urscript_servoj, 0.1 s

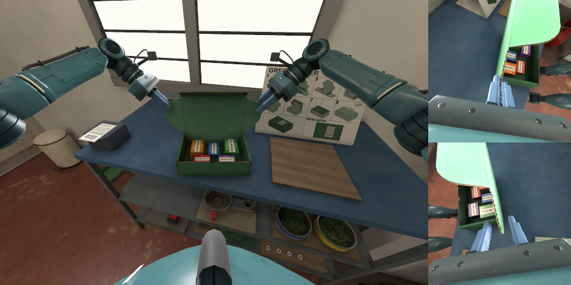R joints 93 34 -77 58 120 -86 -64, 596 -161 1009, 1 64 -77, 100 -1 1, 35. L joints 97 35 -86 57 127 -84 -66, 595 162 1012, 0 -64 -77, -100 0 0, 2. Torso joints 311. Base. Head 0 40. Camera 114 0 1248, 76 0 -64, 0 -100 0
servoj([1.6185, 0.5994, -1.3478, 1.0040, 2.0915, -1.4992, -1.1167]) # right
rq_move(173) # right
servoj([1.6944, 0.6024, -1.4998, 0.9869, 2.2168, -1.4670, -1.1578]) # left
rq_move(250) # left
set_torso([0.311])
set_base([0.000, 0.000, 0.0000])
set_head([-0.0008, 0.6997])

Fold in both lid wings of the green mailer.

servoj([1.6186, 0.5866, -1.3463, 0.9893, 2.0912, -1.5051, -1.1256]) # right
rq_move(252) # right
servoj([1.6906, 0.6150, -1.4964, 1.0138, 2.2188, -1.4502, -1.1406]) # left
rq_move(255) # left
